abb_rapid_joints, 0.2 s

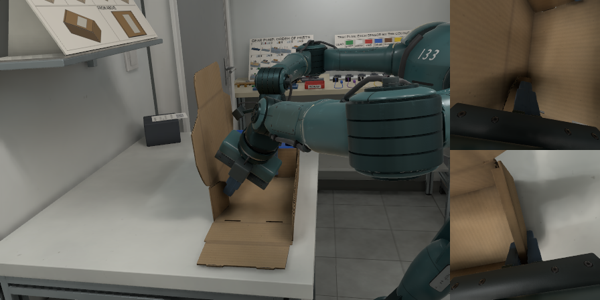R joints 91 23 -92 102 -90 88 -102, 425 -40 25, 2 1 -100, 2 -100 -1, 9. L joints 99 56 -106 121 -112 48 -27, 490 143 51, 50 -37 -78, -83 7 -56, 0. Torso joints 383. Base. Camera 298 901 387, 24 -92 -31, -97 -23 -8
T_ROB_R: MoveAbsJ [91.1,22.8,-92.2,101.8,-90.4,87.5,-102.3], vmax, fine, tool0;
T_ROB_R: g_MoveTo 9.1;
T_ROB_L: MoveAbsJ [99.3,56.3,-105.8,120.7,-112.1,47.5,-26.9], vmax, fine, tool0;
T_ROB_L: g_MoveTo 0.0;
Set_torso [382.7];
Set_base [0.0,0.0,0.0];

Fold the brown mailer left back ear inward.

T_ROB_R: MoveAbsJ [90.5,22.9,-92.4,101.5,-90.4,87.2,-102.5], vmax, fine, tool0;
T_ROB_R: g_MoveTo 4.4;
T_ROB_L: MoveAbsJ [102.6,59.8,-105.4,122.3,-103.2,50.8,-36.3], vmax, fine, tool0;
Set_base [0.1,0.0,0.0];
